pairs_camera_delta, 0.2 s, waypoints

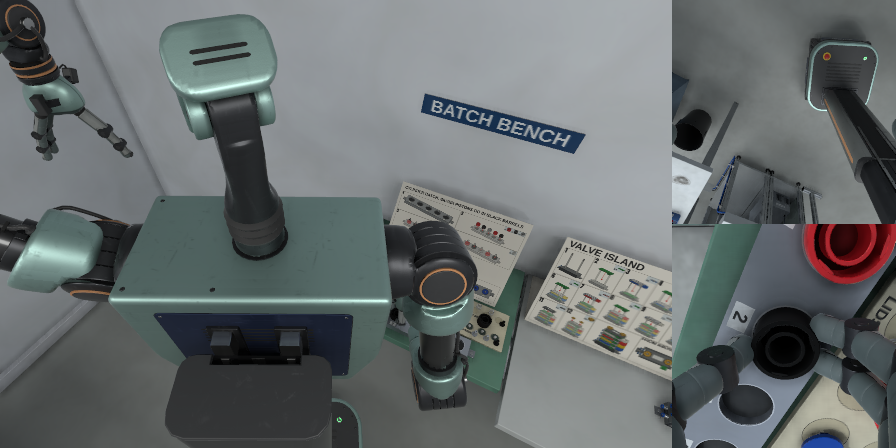R 194 283 1145, -1 67 74, -4 -74 67, 31, tips 0 -25 145, 12 23 146, -12 23 146. L -486 -144 705, -1 67 75, 100 1 0, 126, tips 0 75 145, 12 -74 147, -12 -74 147. Base. Camera 1882, 1 -66 -75

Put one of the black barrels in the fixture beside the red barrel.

R: position x=+0 y=+0 z=+0 grip=-14 thumb thumb_x=+0 thumb_y=+16 thumb_z=-6 index index_x=+0 index_y=-12 index_z=-4 middle middle_x=+0 middle_y=-12 middle_z=-4 | L: position x=+0 y=+0 z=+0 rotation rx=+0.1 ry=+0.0 rz=+0.0 | base forward=+0 left=+0 turn_left=+0.0
